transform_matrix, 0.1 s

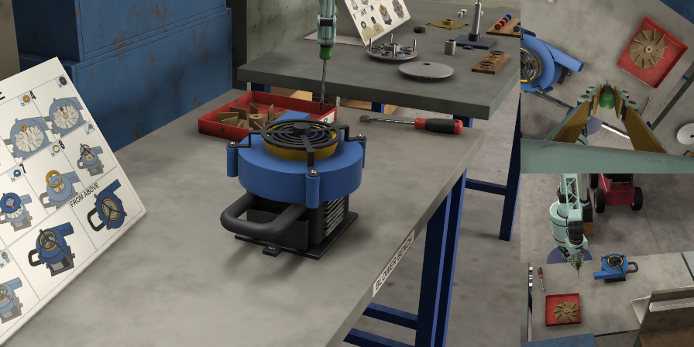R 653 -330 269, 1 2 -100, -15 -99 -2, 30. Base. Camera 817 1106 603, -3 -92 -40, -100 3 0
matrix: 0.988 -0.152 0.006 0.653 -0.152 -0.988 0.015 -0.330 0.003 -0.016 -1.000 0.269; gripper: 0.030
base: 0.000 0.000 0.000

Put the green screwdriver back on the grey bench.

matrix: 0.960 -0.279 -0.003 0.626 -0.279 -0.960 -0.002 -0.373 -0.002 0.003 -1.000 0.243; gripper: 0.000
